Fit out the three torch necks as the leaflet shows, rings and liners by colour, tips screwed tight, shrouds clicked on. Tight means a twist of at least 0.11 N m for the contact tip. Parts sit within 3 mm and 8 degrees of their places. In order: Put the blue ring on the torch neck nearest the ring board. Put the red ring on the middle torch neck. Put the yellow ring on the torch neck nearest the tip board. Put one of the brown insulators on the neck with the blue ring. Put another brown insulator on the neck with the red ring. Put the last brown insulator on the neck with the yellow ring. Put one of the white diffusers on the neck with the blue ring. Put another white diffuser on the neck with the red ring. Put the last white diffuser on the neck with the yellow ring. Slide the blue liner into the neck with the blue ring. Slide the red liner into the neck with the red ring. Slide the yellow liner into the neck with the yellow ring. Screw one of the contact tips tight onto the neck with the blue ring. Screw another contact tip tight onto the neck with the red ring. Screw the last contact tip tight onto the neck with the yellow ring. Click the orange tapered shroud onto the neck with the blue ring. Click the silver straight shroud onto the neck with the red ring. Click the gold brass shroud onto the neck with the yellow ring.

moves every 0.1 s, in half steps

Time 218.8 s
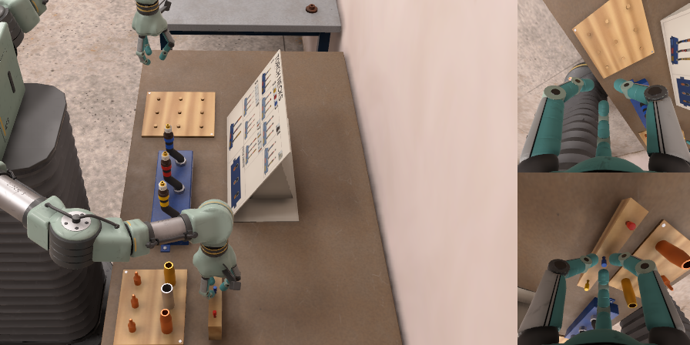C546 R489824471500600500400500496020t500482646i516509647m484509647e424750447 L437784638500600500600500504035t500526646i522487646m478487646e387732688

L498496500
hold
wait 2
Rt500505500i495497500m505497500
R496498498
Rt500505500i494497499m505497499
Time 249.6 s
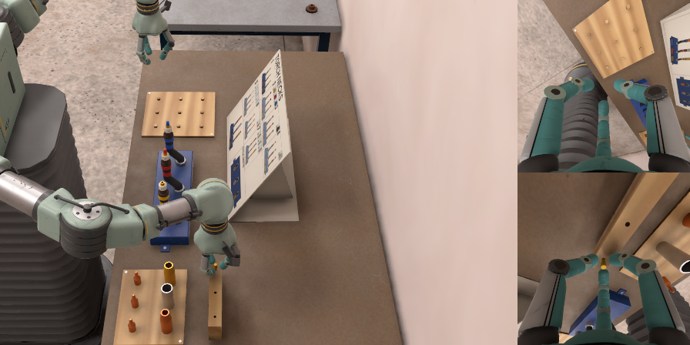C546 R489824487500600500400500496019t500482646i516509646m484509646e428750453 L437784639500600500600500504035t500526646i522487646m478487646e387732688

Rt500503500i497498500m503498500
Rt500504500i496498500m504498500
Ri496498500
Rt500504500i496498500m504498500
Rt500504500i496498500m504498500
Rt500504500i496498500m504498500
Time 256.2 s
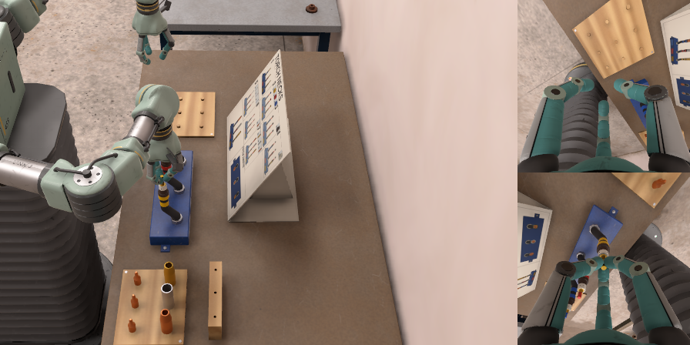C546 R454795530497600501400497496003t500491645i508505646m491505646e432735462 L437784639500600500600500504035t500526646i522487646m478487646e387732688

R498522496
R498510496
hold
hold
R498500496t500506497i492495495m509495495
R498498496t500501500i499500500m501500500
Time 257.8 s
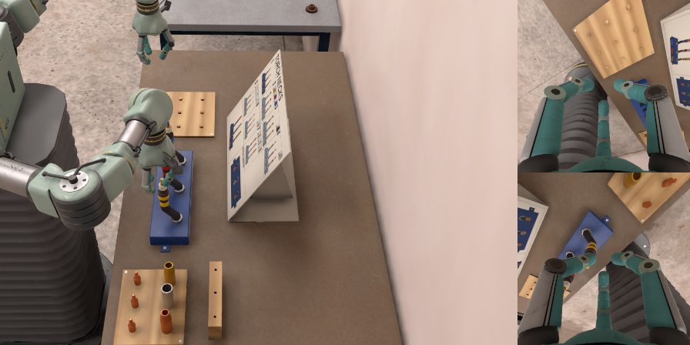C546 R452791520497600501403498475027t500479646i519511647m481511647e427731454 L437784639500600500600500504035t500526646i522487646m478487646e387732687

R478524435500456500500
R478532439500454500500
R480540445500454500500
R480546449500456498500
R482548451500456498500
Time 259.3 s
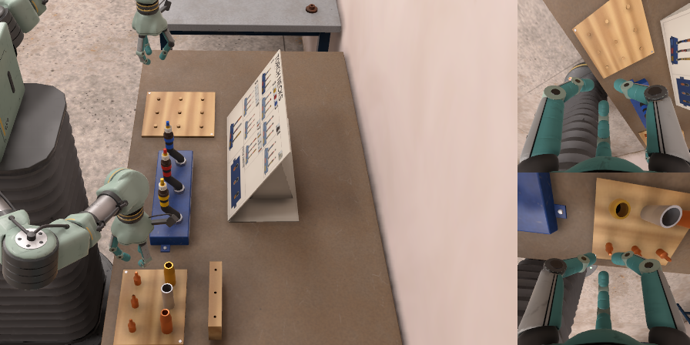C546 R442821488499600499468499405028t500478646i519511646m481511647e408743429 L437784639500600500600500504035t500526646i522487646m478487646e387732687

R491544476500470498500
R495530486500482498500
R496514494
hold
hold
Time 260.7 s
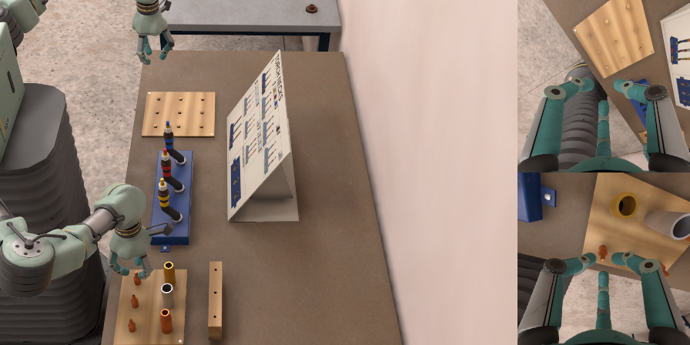C546 R441828485500600500481500402028t500478646i519511646m481511647e407746428 L437784639500600500600500504035t500526646i522487646m478487646e387732687

R504540502
R502546500
R498546500
R498540500
R498526500
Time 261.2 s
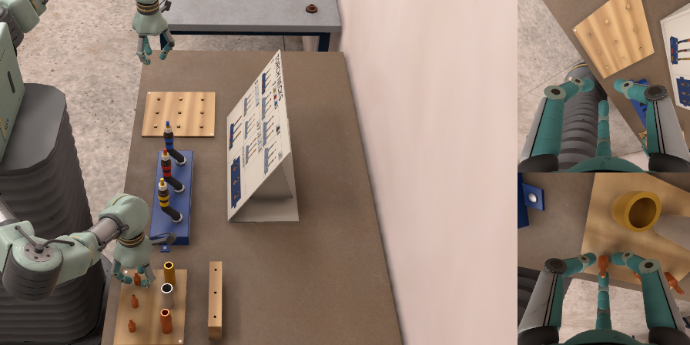C546 R442837486500600499481500402028t500478646i519511646m481511647e408751430 L437784638500600500600500504035t500526646i522487646m478487646e387732687

hold
hold
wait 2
Rt500507500i496497500m505498500
Rt500509500
Rt500504500m505497500
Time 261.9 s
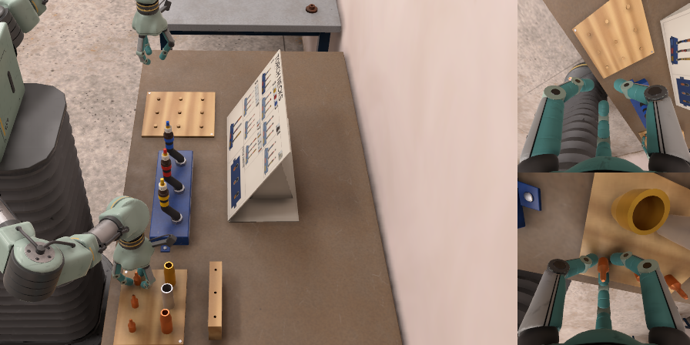C546 R441838486500600499481500402020t500484646i517509647m484510647e408752430 L437784639500600500600500504035t500526646i522487646m478487646e387732687

R498498500t500504500i496498500m505497500
Ri496498500m501499499
Rt500501500i499500500m502499499
Rt500503498i496498498m506496497
Rt500505497i494496496m509494495
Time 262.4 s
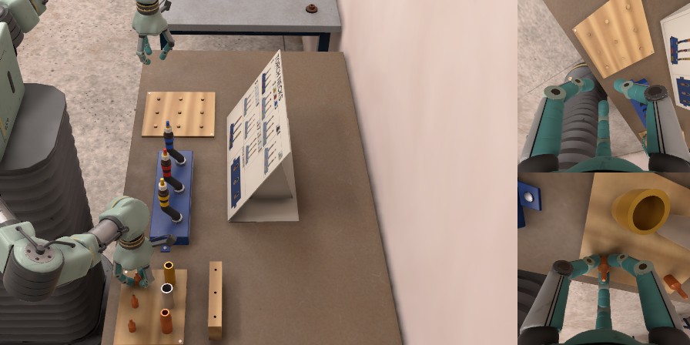C546 R441838486500600500481500402014t500486647i513508646m486509647e408752430 L437784639500600500600500504035t500526646i522487646m478487646e387732687

Rt500504498i495497497m507495497
Rt500505498i495497497m507495496
Rt500506497i494497496m508494495
Ri493497496m509494495
hold
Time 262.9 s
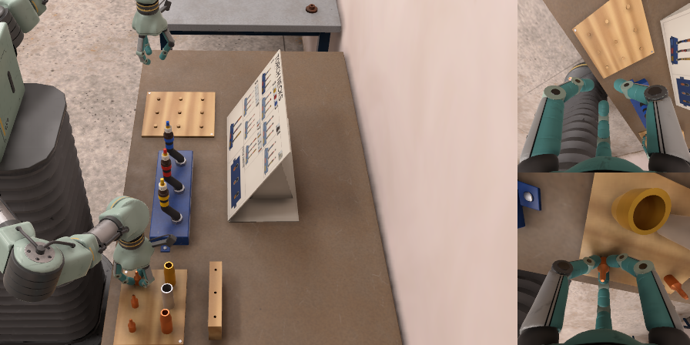C546 R441838486500600500481500402012t500486646i512506645m487508646e408752430 L437784639500600500600500504035t500526646i522487646m478487646e387732687

Ri494497497
R498494500
R498478500
R498456504500498500500
R501430520500488500500
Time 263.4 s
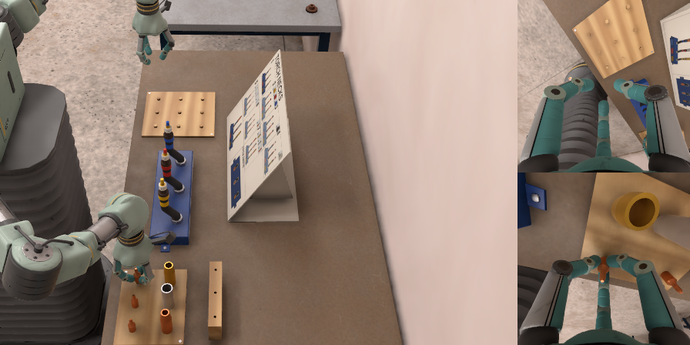C546 R441834486500600500482500402012t500487646i512506645m487508646e408751429 L437784638500600500600500504035t500526646i522487646m478487646e387732687

R503410538500476500500
R506394558500468500500
R505386570500464502500 L498498500
R505382578500460502500
R505380580500460500500
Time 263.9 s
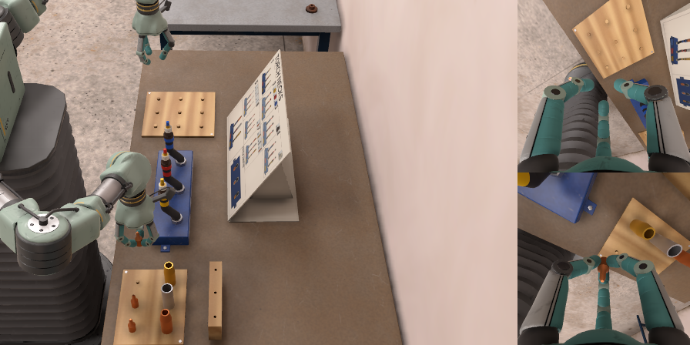C546 R443812499500600500506500400012t500487646i512506645m487508646e414739435 L437784639500600500600500504035t500526646i522487646m478487646e387732687

R505380580500460500500
R507384582500460500500t500507497i494498498e539420568
R508398592500460502500
R510414606500460500500
R511442623500460500500
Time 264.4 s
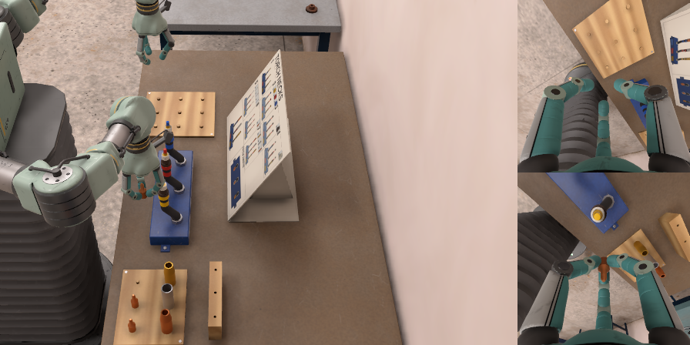C546 R445791519500600499535499406012t500487646i512507646m487508646e423723450 L437784638500600500600500504035t500526646i522487646m478487646e387732687

R513468633500460500500
R513486639500458500500
R513496639502460500500
R513498639502460500500
R513498639502460500500
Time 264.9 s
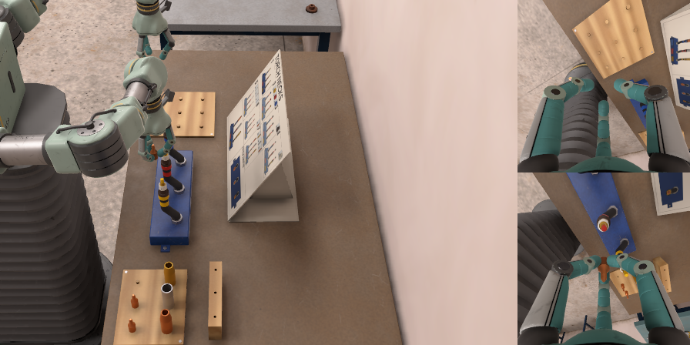C546 R449788548500600499561500420012t500487646i512507646m487508646e434719477 L437784639500600500600500504035t500526646i522487646m478487646e387732687

R513498639502460500500
R513498639502460500500m508493496
R513498631502460498500i492497496m509492495
R512498619500460498500t500508496i491496496m511491494
R507502590500466498500t500509495i490495495m513491493
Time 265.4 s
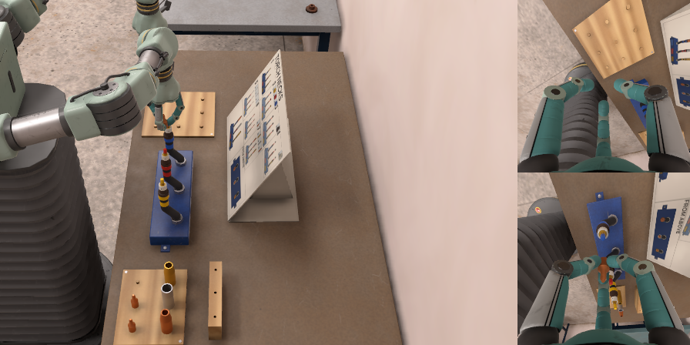C546 R452789576500600499581500441012t500487646i511507645m486507647e437720506 L437784639500600500600500504035t500526646i522487646m478487646e387732687

R504508562502472500500m514491492
R501508532502482500500t500506497i495498498m510494495
R500504512
Ri495498497
hold
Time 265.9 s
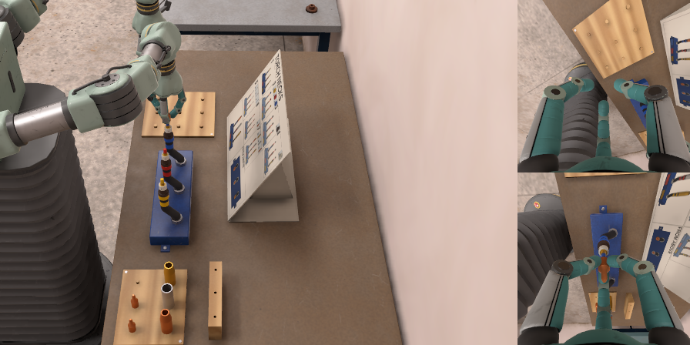C546 R452790582500600500587500450012t500487645i512507646m487508647e436721514 L437784639500600500600500504035t500526646i522487646m478487646e387732687

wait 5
R498496496
hold
hold
R496498498498496500500
R494500500494490500500
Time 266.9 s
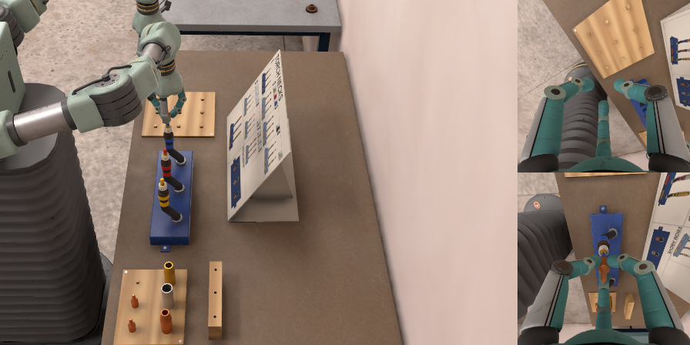C546 R452790582500600500587500450012t500487645i512507645m487508647e436721514 L437784639500600500600500504035t500526646i522487646m478487646e387732687

R492504502492472500500
R492506500494450498500
R494508498496428498500
R496508496498412500500
R496508496500402500500m511493494
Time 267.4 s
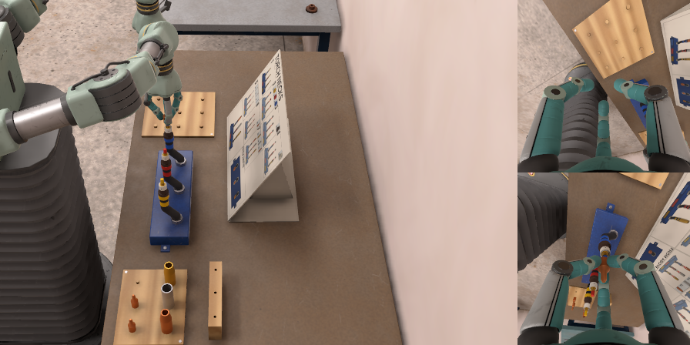C546 R452792583501600496599498486012t500487645i512507645m487508647e435720517 L437784639500600500600500504035t500526646i522487646m478487646e387732687

R496508498500398500500t500507497i493496497m512492493
R496508496500402500500t500508496i491496496m514491492
R498506496500414500500t500509495i491495495m514491491
R498502496500438500500
R498500498500472500500
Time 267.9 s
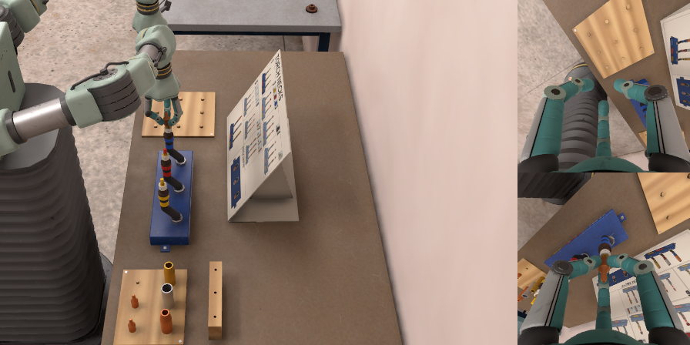C546 R451794582504600497587498549011t500487645i512507645m487508646e435719516 L437784639500600500600500504035t500526646i522487646m478487646e387732687

R498500498500508500500t500507496i493497497m512492493
R498500498500538500500t500506497i495499498m509493495
R498502498500564500500
R498502500500586500500e504522508
R498500500500602500500
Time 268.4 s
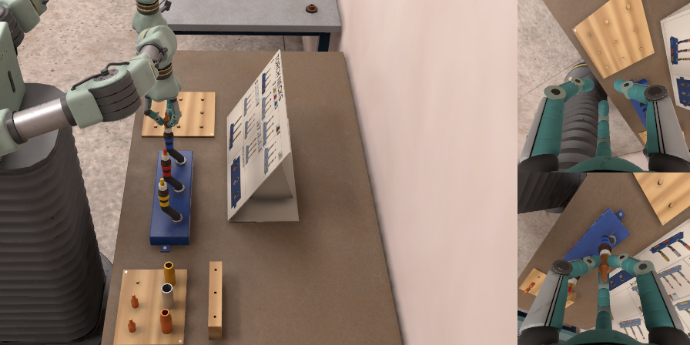C546 R452794582503600496595498531012t500487645i512507646m487508646e435720517 L437784639500600500600500504035t500526646i522487646m478487646e387732687

R498500498500614500500t500507497i493497497m511493494
R498500498500622498500t500508496i492496496m513492492
R500502498500626498500t500509496i490496496m514491492
R500502498500630498500
R500502498500634500500
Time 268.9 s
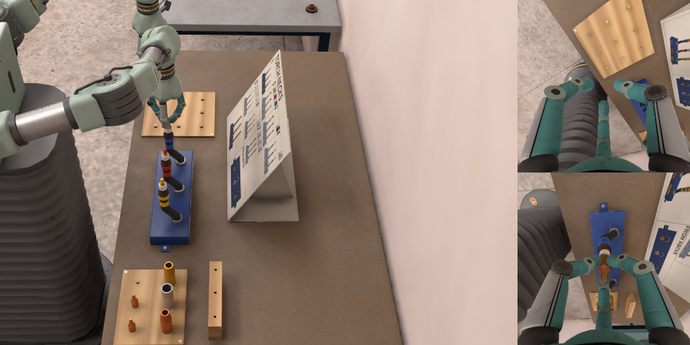C546 R452795583499600495581498441011t500487645i512507646m487508646e436724517 L437784639500600500600500504035t500526646i522487646m478487646e387732687

R500502496500638500500i490496495
R500502496500638500500
R498500496500638500500
R498500496500638500500e508532488
R498502494500638500500
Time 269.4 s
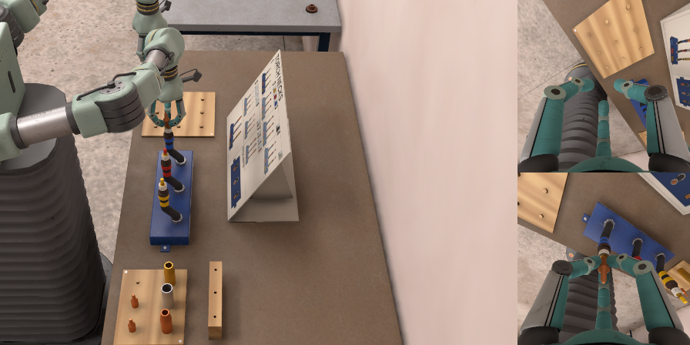C546 R452795583496600498494498400011t500487645i512507645m487508646e437727516 L437784639500600500600500504035t500526646i522487646m478487646e387732687

R498502494500640500500
R498502494500640500500
R496502494500640500500
R496502496500638500500
R496502496500638500500
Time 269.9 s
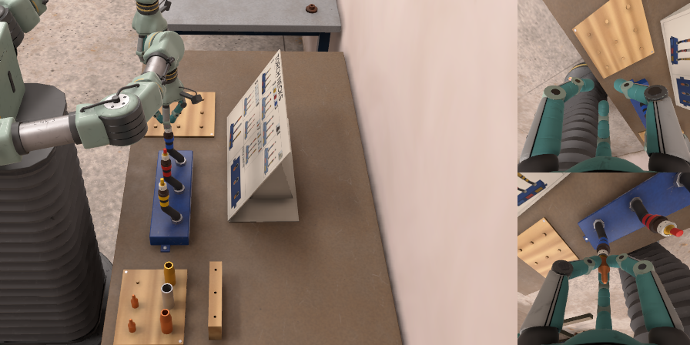C546 R452795582496600503412498452011t500488645i512506645m487508646e439733512 L437784639500600500600500504035t500526646i522487646m478487646e387732687

R496502496500638500500
R494502496500638500500i490497496
R494500496500638500500e504534500
R494496498500638500500
R494496498500640500500
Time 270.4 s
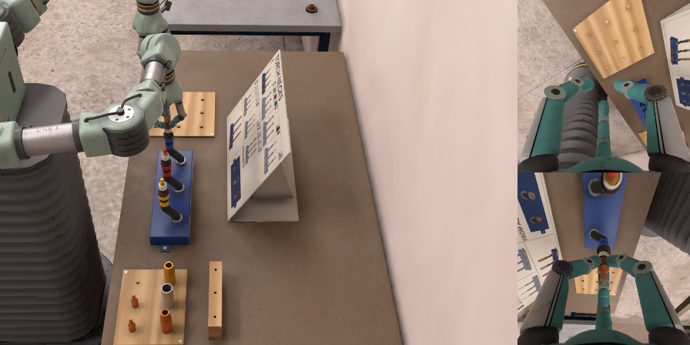C546 R452796582500600504412498548011t500487646i511507646m487508646e439738510 L437784639500600500600500504035t500526646i522487646m478487646e387732687

R494496498500640500500
R494496498500640500500
R494496498500638500500
R494496498500638500500
R496496498500638500500
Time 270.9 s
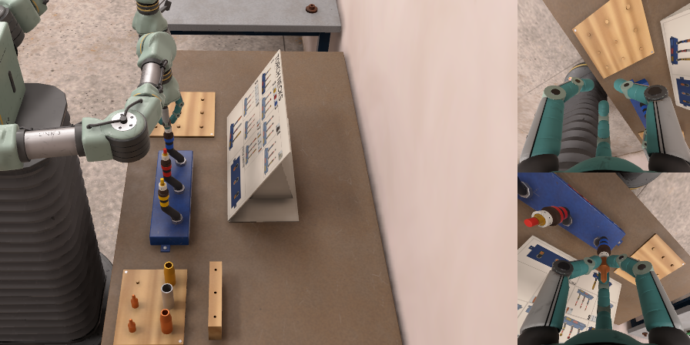C546 R452796582504600502494498600011t500488645i511507646m487508647e440744511 L437784639500600500600500504035t500526646i522487646m478487646e387732687

R496496498500616500500
R496496498500572500500
hold
R496496498500510500500
hold
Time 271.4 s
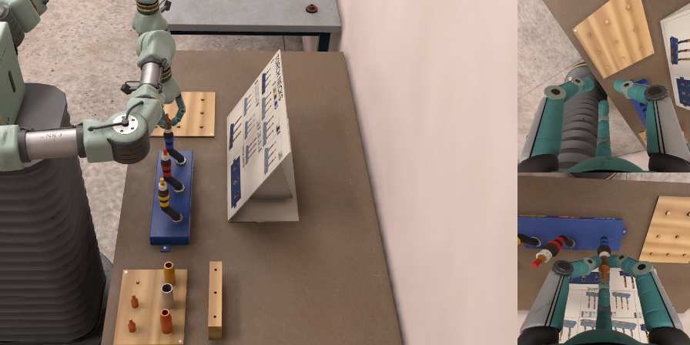C546 R452796582504600500544498590011t500488645i511507646m487508647e439746513 L437784639500600500600500504035t500526646i522487646m478487646e387732687

hold
R496496496500494500500t500506497i492497496m511492494
R496498496500486500500t500502499i497499499m504497498
R498500498498472500500t500499500i501500500m499500500
R502502498498456500500t500498500i502501500m498501500
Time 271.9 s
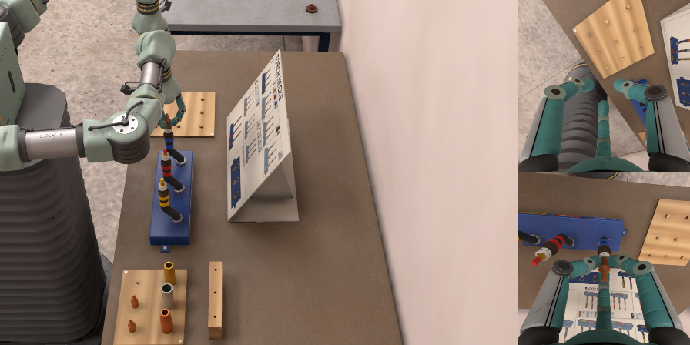C546 R451796582504600500540498591012t500488645i511508646m486509647e439746513 L437784639500600500600500504035t500526646i522487646m478487646e387732687

R502502498496426500500t500497500i503501500m498502500
R502500498496394500500t500496500i504502500m497502500
R500498498496374500500t500494500i505502500e500478502
R498498498496364500500i504502500
R498496498496362500500t500496501m499500499
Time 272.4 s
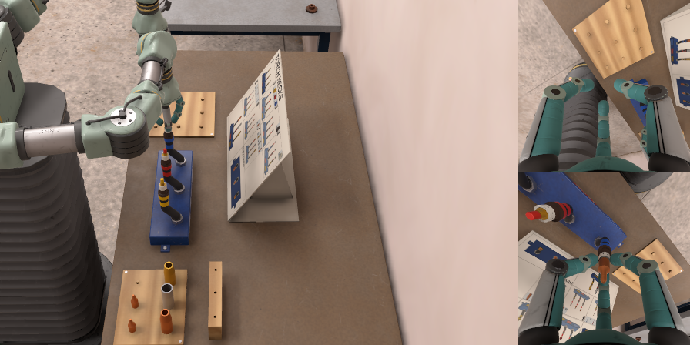C546 R452796582504600500467502594024t500480646i517510646m482511647e439741513 L437784639500600500600500504035t500526646i522487646m478487646e387731687

R498496498494360500500
R498496498494360500500
R498496498494360500500
R496498498494362500500
R496498498494362500500
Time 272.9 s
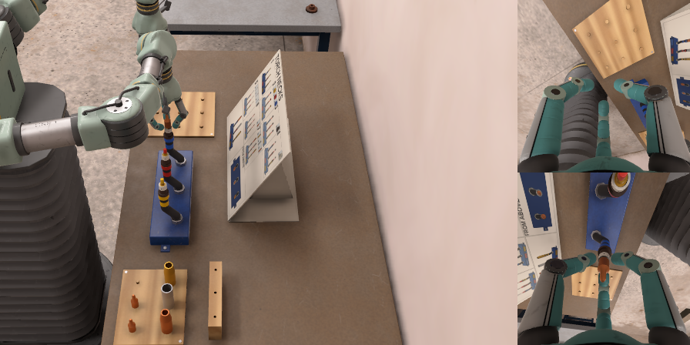C546 R452796582504600500402504522026t500478647i518511646m482511646e439734513 L437784639500600500600500504035t500526646i522487646m478487646e387731687

R496498498494360500500
R498496498494360500500e496484504
R498496498496360500500
R498498498496362502500
R498496498494360500500
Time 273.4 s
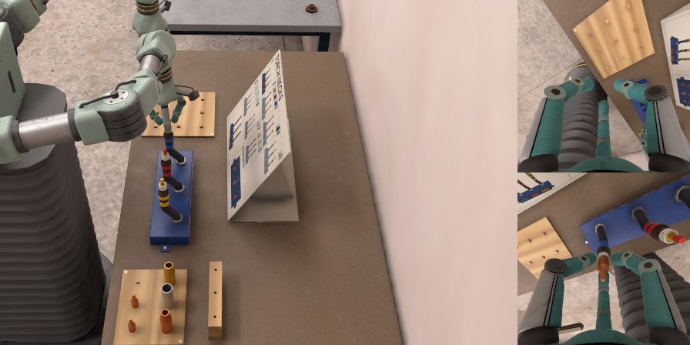C546 R452796582504600500430503429026t500478647i518511646m482511646e438730513 L437784639500600500600500504035t500526646i522487646m478487646e387732687

R498496498494360500500
R498496498494360500500
R498498496494362500500
R498498496494362500500
R498498496494360500500
